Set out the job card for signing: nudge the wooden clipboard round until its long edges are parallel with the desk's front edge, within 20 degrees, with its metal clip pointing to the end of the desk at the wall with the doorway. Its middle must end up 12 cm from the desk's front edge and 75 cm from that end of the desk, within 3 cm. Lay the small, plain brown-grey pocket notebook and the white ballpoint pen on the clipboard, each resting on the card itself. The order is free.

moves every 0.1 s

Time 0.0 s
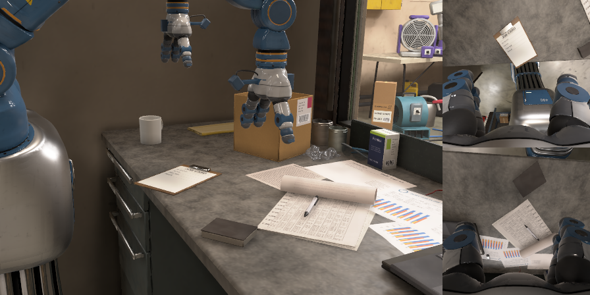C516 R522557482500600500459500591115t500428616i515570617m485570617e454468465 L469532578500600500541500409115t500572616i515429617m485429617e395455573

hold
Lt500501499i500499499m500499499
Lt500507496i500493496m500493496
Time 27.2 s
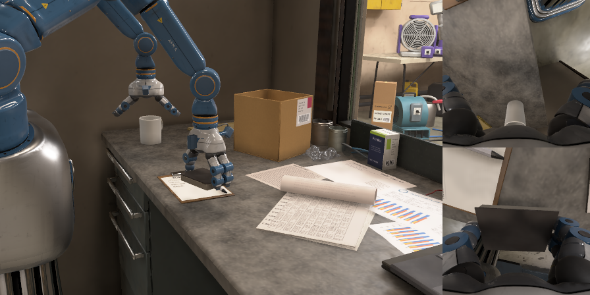C516 R488596526500600500565500424096t500439616i515558618m485558618e440482518 L440580618500600500402500482115t500591600i515409603m485410604e387472601

R483498546500513500500
R483498546500512500500
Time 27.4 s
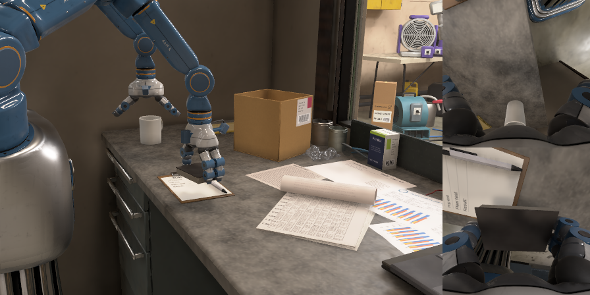C516 R484596537500600500557500418096t500439616i515558618m485558618e434484524 L440580618500600500402500482115t500591600i515409603m485410604e387472601

R483500546500512500500
R483503544500512500500
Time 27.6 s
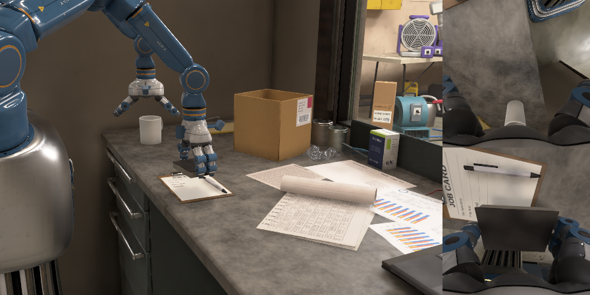C516 R480596547500600499549499413096t500439616i515558618m485558618e428487529 L440580618500600500402500482115t500591600i515409603m485410604e387472601

R485511537500510500500
R489518528501508500500
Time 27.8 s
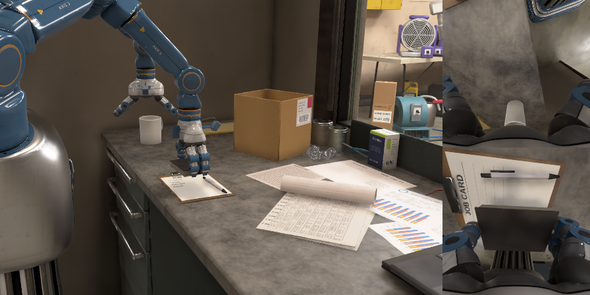C516 R477599554500600499543499410096t500439616i515558618m485558618e424491533 L440580618500600500402500482115t500591600i515409603m485410604e387472601

R494521516
R498520506
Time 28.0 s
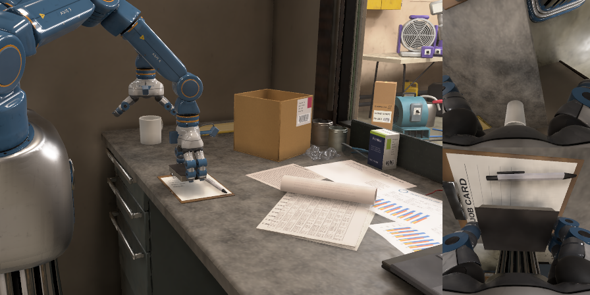C516 R476604557500600500540500409096t500439616i515558618m485558618e424496535 L440580618500600500402500482115t500591600i515409603m485410604e387472601

R500512501500501500500
R500504500
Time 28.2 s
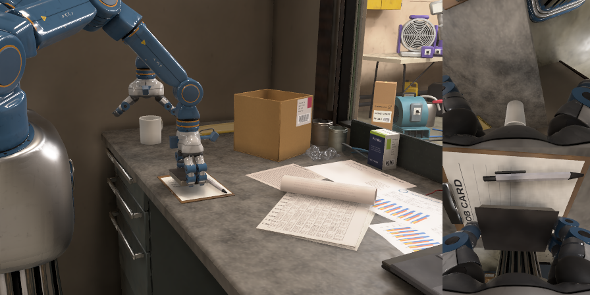C516 R476606557500600500540500408096t500439616i515558618m485558618e424498535 L440580618500600500402500482115t500591600i515409603m485410604e387472601

hold
hold
hold
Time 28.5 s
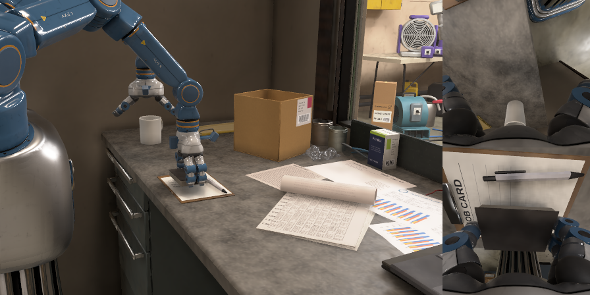C516 R476606557500600500540500408096t500439616i515558618m485558618e424498535 L440580618500600500402500482115t500591600i515409603m485410604e387472601

hold
R499505500
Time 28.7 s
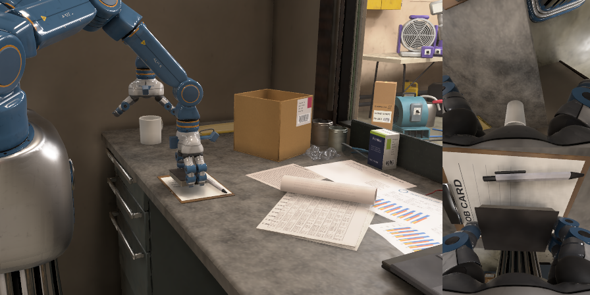C516 R476606557500600500540500408096t500439616i515558618m485558618e424498535 L440580618500600500402500482115t500591600i515409603m485410604e387472601

R499511499
R500512499
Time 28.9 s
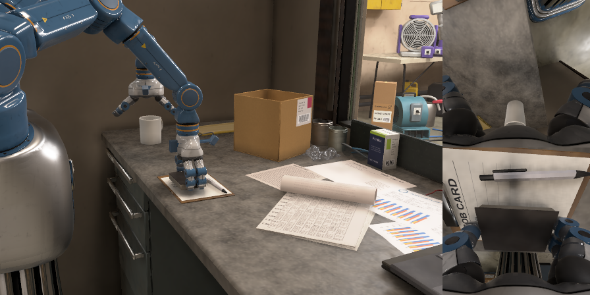C516 R476609557500600500540500408096t500439616i515558618m485558618e425500536 L440580618500600500402500482115t500591600i515409603m485410604e387472601

R500509500
R500505500
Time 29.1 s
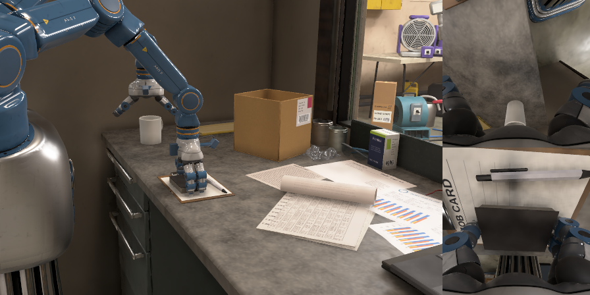C516 R476611557500600500540500408096t500439616i515558618m485558618e426502536 L440580618500600500402500482115t500591600i515409603m485410604e387472601

Rt500510502m500494501
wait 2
Rt500505501i500496500m500497500
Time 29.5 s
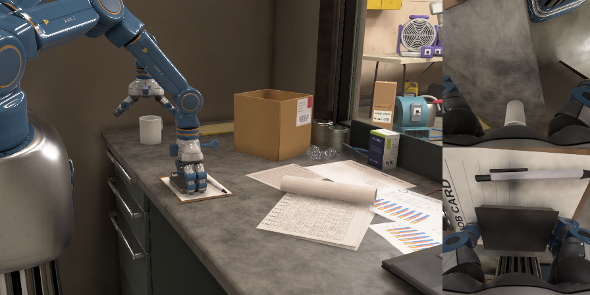C516 R476612557500600500540500408097t500439616i515558618m485558618e426502536 L440580618500600500402500482115t500591600i515409603m485410604e387472601

R499498500t500500499i500499500m500499500
R499496500t500499500i500501500m500501500
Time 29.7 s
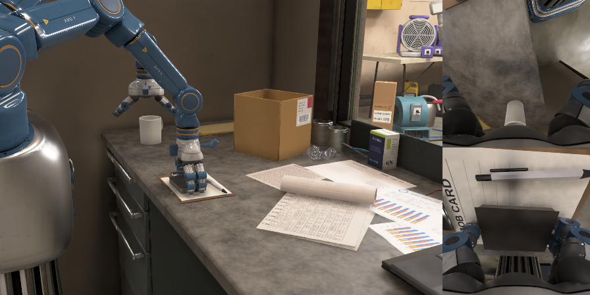C516 R476611557500600500540500408098t500438616i515559617m485559618e426502536 L440580618500600500402500482115t500591600i515409603m485410604e387472601

R500493500t500498500i500501500m500501500
R500485499t500498500i500502500m500502500e495491500
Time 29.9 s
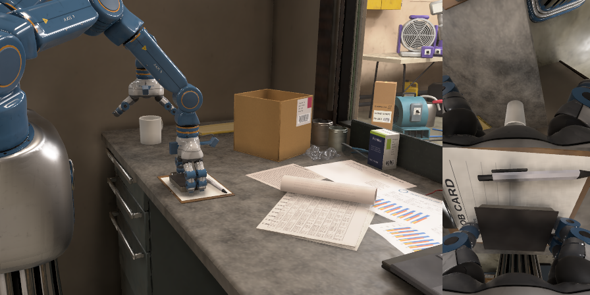C516 R476609557500600500540500408101t500437616i515560617m485560618e425501536 L440580618500600500402500482115t500591600i515409603m485410604e387472601

R500476499t500498500i500503500m500503500e493484498
R498467496t500493500i500510500m500509500e491476495
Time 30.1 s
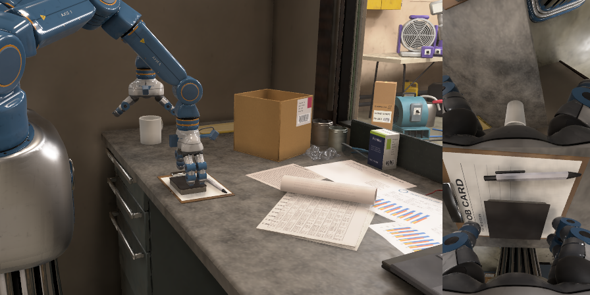C516 R476603557500600500540500408103t500436616i515561617m485562618e424498535 L440580618500600500402500482115t500591600i515409603m485410604e387472601

R498461490i500507501m500507501e490470492
R497459480i500505501e490465489
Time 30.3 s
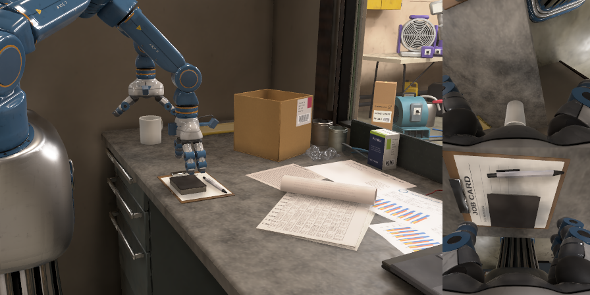C516 R476594554500600500540500408115t500431616i515568618m485568618e422491534 L440580618500600500402500482115t500591600i515409603m485410604e387472601

R496461471t500498500i500503500m500503500e491463485
R494467464t500498500e493464481
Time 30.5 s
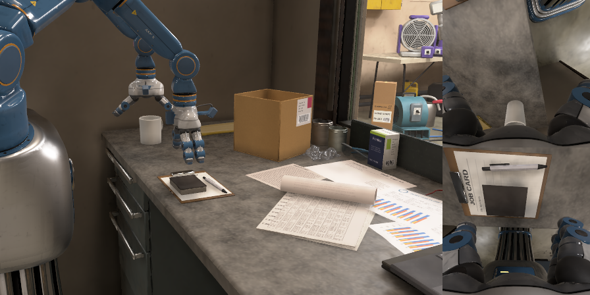C516 R474585545500600500540500408115t500429616i515570618m485570618e419478528 L440580618500600500402500482115t500591600i515409603m485410604e387472601

R493473459m500502499e495467479
R493477459e496470479
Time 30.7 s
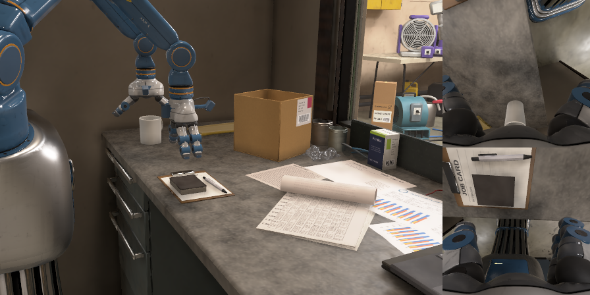C516 R473580538500600500540500408115t500428616i515570618m485570618e418475525 L440580618500600500402500482115t500591600i515409603m485410604e387472601

R494480462e497474480
R494484468e497480483
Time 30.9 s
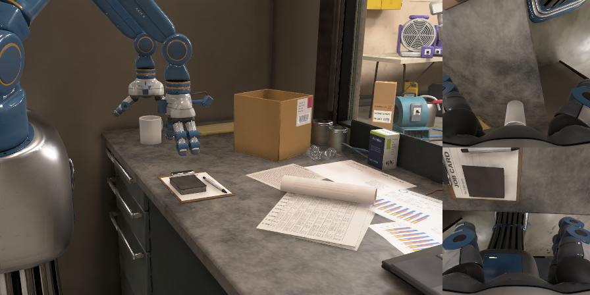C516 R472576530500600500540500408115t500428616i515570618m485570617e418469521 L440580618500600500402500482115t500591600i515409603m485410604e387472601

R496487475e497485486
R498493486e499493493
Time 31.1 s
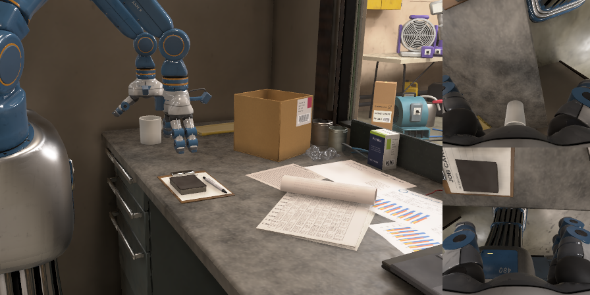C516 R471574525500600500540500408115t500428616i515570618m485571617e417465517 L440580618500600500402500482115t500591600i515409603m485410604e387472601

Re500498498
hold
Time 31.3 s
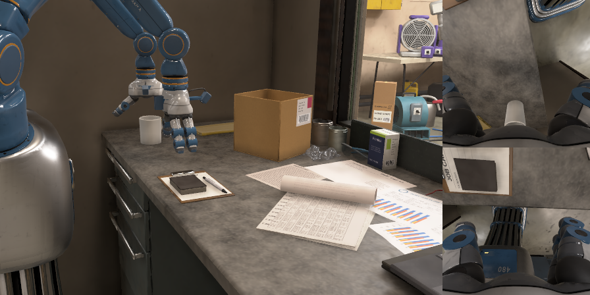C516 R471574525500600500540500408115t500428616i515570618m485571617e417464517 L440580618500600500402500482115t500591600i515409603m485410604e387472601

hold
hold
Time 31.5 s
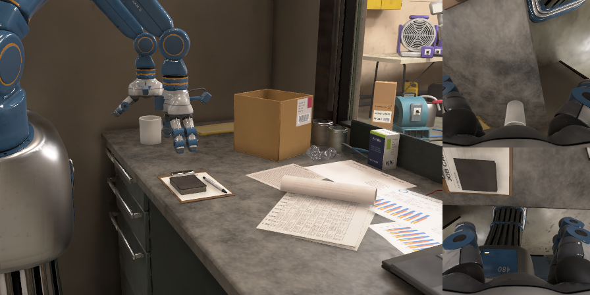C516 R471574525500600500540500408115t500428616i515570618m485571617e417465517 L440580618500600500402500482115t500591600i515409603m485410604e387472601

hold
hold
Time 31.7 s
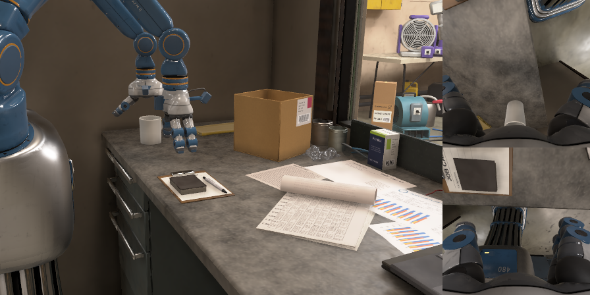C516 R471574525500600500540500408115t500428616i515570618m485571617e417465517 L440580618500600500402500482115t500591600i515409603m485410604e387472601

hold
hold
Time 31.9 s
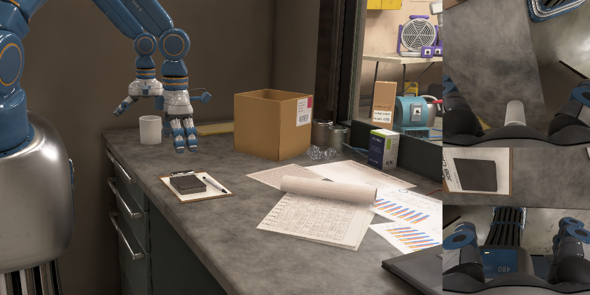C516 R471574525500600500540500408115t500428616i515570618m485571617e417465517 L440580618500600500402500482115t500591600i515409603m485410604e387472601

hold
hold
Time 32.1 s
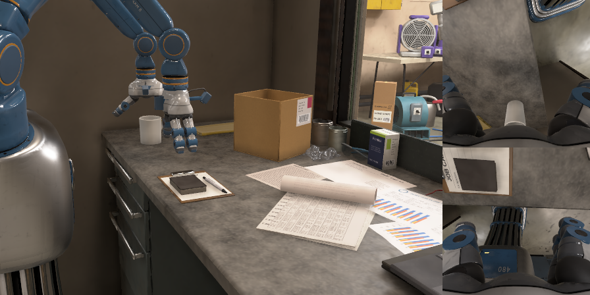C516 R471574525500600500540500408115t500428616i515570618m485571617e417465517 L440580618500600500402500482115t500591600i515409603m485410604e387472601

done
